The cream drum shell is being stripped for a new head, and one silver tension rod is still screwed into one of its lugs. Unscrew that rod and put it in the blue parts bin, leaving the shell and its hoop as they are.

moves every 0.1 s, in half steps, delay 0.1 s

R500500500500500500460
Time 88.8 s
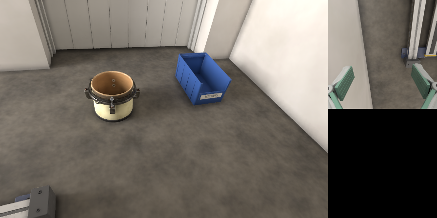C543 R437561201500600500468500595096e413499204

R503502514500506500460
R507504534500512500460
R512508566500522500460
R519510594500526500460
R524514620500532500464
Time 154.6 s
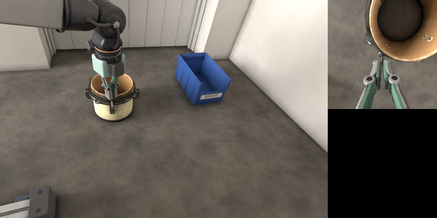C543 R471596368500600500553500585005e452533353

R500500500500350500500
R500500500501350498500
R500500500501352498500
R500500500501352498500
R500500500498350499500
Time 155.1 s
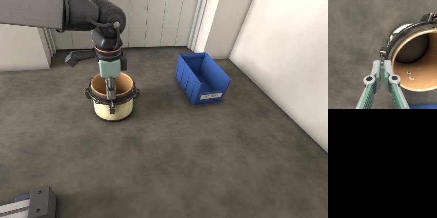C543 R471596368500600500451500587005e452533353

R500500500498350499500
R500500500500350500500
R500500500500350500500
R500500500500350500500
R500500500500350500500
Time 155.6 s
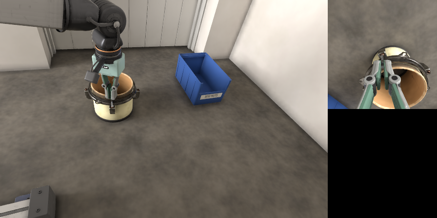C543 R471596368500600500400500498005e452533353

R500500500500350500500
R500498500500350500500
R500498500501352498500
R500498500501376498500
R500498500500422500500
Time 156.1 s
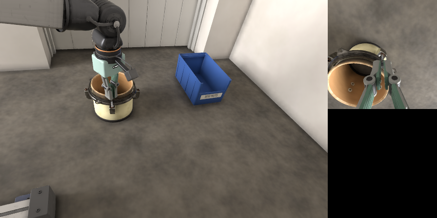C543 R471596368500600500451500413005e452533353

R500498500500464500500
hold
hold
hold
R500498500500500500510
R500498500500500500507
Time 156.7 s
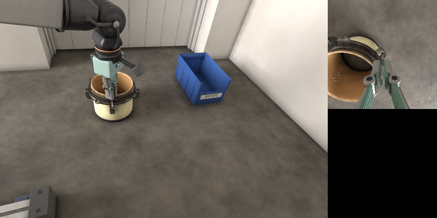C543 R471596368500600500465500406005e452533353

hold
hold
R500500500500508500500
R500500500500548500500
R500500500500592500500
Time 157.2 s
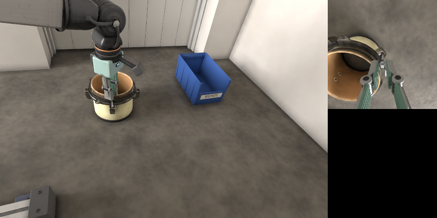C543 R471596368500600500463500407013e452532353

R500502500500628500500
R500502500500642500500
R500502500500648500500
R500500500500648500500
R500500500500650500500
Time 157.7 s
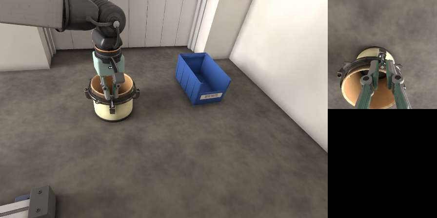C543 R471596368500600500404500473013e452533353

R500500500500650500500
R500500500500650500500
R500500500500650500500
R500500500500650500500
R500500500500650500500
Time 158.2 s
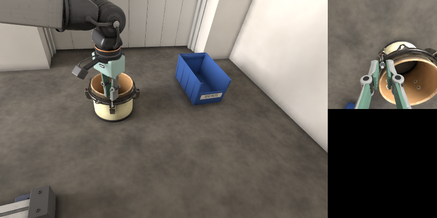C543 R471596368500600500430500571013e452533353

R500500500500650500500
R500500500500648500500
R500500500500648500500
R500500500500650500500
R500500500500650500500
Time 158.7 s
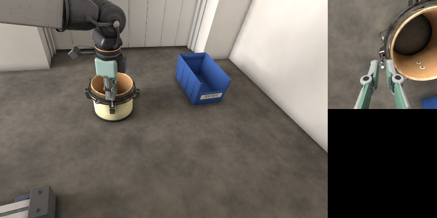C543 R471596368500600500529500596013e452533353

R500500500500650500500
R500500500500650500500
R500500500500650500500
R500500500501650498500
R500500500501642498487
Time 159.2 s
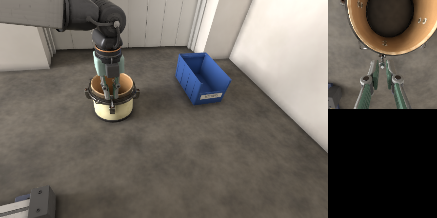C543 R471596368500600500598500520013e452533353

R500500500500602500500
R500500500500556500500
hold
hold
hold
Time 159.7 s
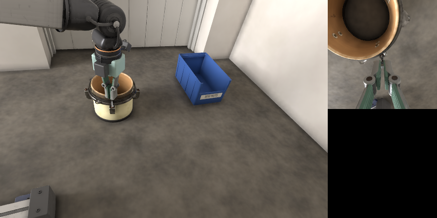C543 R471596368500600500594500465005e452533353

R500500500500492500500
R500500500500452500500
R500500500500406500500
R500500500500372500500
R500500500500358500500
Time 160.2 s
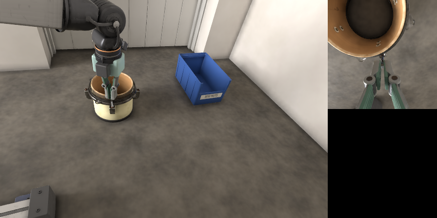C543 R471596368500600500600500506005e452533353

R500500500500352500500
R500500500500350500500
R500500500500350500500
R500500500500352500500
R500500500500352500500
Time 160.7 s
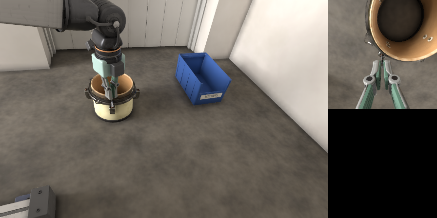C543 R471596368500600500553500585005e452533353

R500500500500350500500
R500500500500350500500
R500500500500350500500
R500500500501350498500
R500500500501350498500
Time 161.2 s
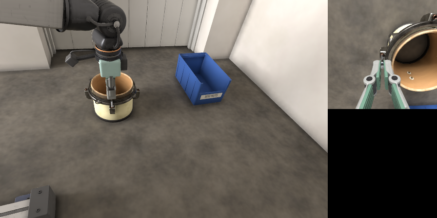C543 R471596368500600500451500587005e453533353

R500500500501350498500
R500500500500350500500
R500500500500350500500
R500500500500350500500
R500500500500352500500
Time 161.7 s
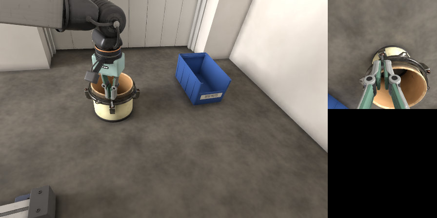C543 R471596368500600500400500498005e453533353

R500500500501352498500
R500498500501350498500
R500498500501358498500
R500498500500398500500
R500498500500444500500
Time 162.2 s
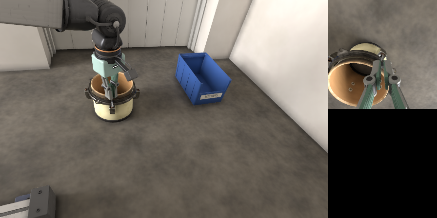C543 R471596368500600500451500413005e452533353

hold
hold
hold
hold
R500498500500500500510
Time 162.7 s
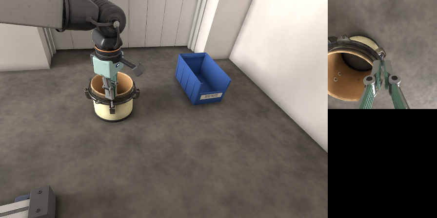C543 R471596368500600500465500406005e452533353

R500498500500500500507
hold
hold
R500500500500526500500
R500502500500572500500
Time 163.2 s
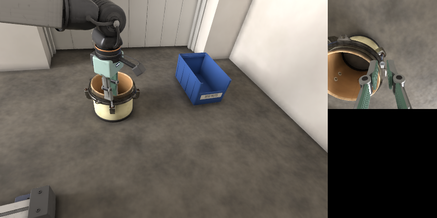C543 R471596368500600500459500409016e452532353

R500502500500612500500
R500502500500636500500
R499500502500646500500
R499500502500648500500
R500502500500650500500
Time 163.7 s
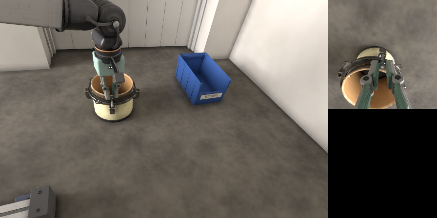C543 R471596368500600500404500473013e452533353

R500502500500650500500
R500502500500650500500
R500500500500650500500
R500500500500650500500
R500500500500650500500
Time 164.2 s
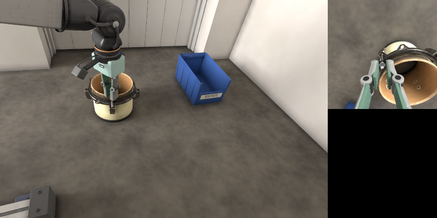C543 R471596368500600500438500579013e452533353

R500500500502648501500
R500500500502648501500
R500500500502650501500
R500500500500650500500
R500500500500650500500
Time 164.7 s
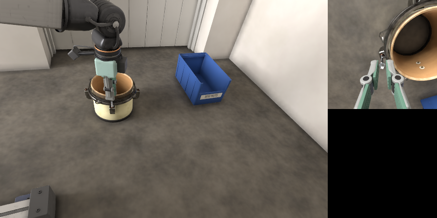C543 R471596368500600500529500596013e452533353

R500500500500650500500
R500500500500650500500
R500500500500650500500
R500500500500650500500
R500500500502650501500
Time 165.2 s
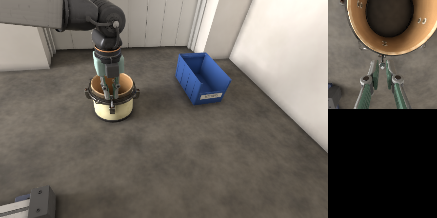C543 R471596368500600500598500520013e452533353

R500500500502624501487
R500500500500578500500
hold
hold
hold
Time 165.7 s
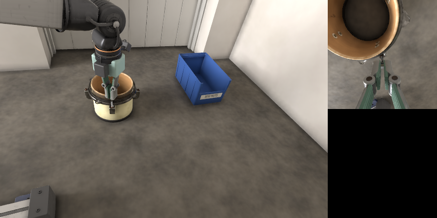C543 R471596368500600500594500466005e452533353

hold
R500500500500474500500
R500500500500430500500
R500500500500388500500
R500500500500362500500
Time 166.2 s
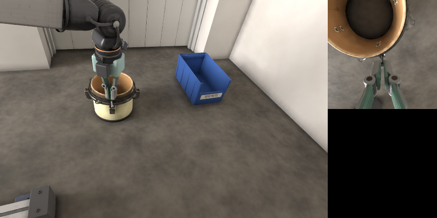C543 R471596368500600500600500496005e452533353

R500500500500354500500
R500500500500352500500
R500500500500350500500
R500500500500350500500
R500500500500350500500
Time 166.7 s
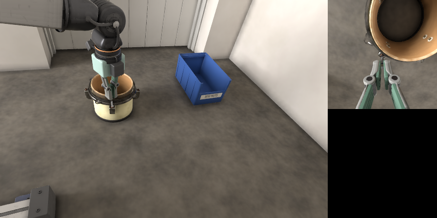C543 R471596368500600500553500585005e452533353

R500500500500350500500
R500500500500350500500
R502500501500350500500
R502500501500352500500
R500500500500352500500
